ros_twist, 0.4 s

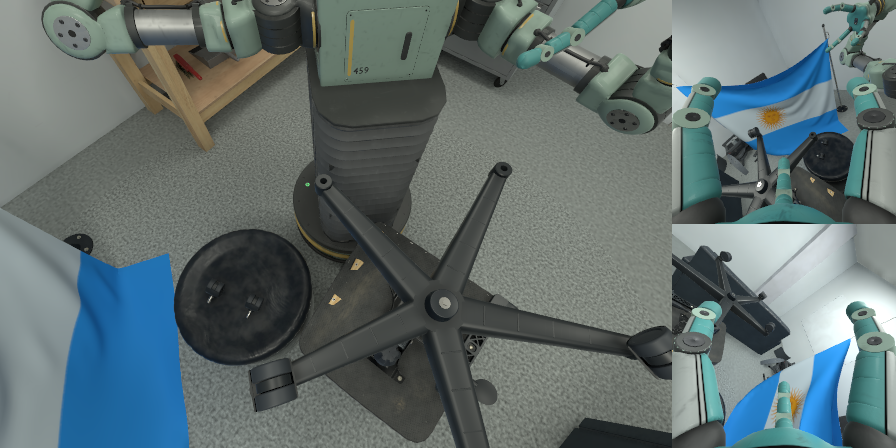R 191 -327 1281, 92 38 -7, 38 -85 37, 142, tips 0 -82 147, 71 41 147, -71 41 147. L 372 77 1300, 8 -99 -7, -99 -9 7, 142, tips 0 82 147, 71 -41 147, -71 -41 147. Camera 708 -188 1468, -42 7 -90, 13 99 2

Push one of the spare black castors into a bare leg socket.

right_twist: {linear: {x: 0.028, y: -0.010, z: -0.011}, angular: {x: 0.07, y: 0.08, z: -0.02}}
right_gripper: {position: 0.127}
right_thumb: {thumb_x: 0.000, thumb_y: 0.030, thumb_z: 0.000}
right_index: {index_x: -0.025, index_y: -0.015, index_z: 0.000}
right_middle: {middle_x: 0.025, middle_y: -0.015, middle_z: 0.000}
left_twist: {linear: {x: -0.015, y: 0.028, z: 0.000}, angular: {x: 0.00, y: 0.00, z: 0.00}}
left_gripper: {position: 0.142}
left_thumb: {thumb_x: 0.000, thumb_y: 0.000, thumb_z: 0.000}
left_index: {index_x: 0.000, index_y: 0.000, index_z: 0.000}
left_middle: {middle_x: 0.000, middle_y: 0.000, middle_z: 0.000}
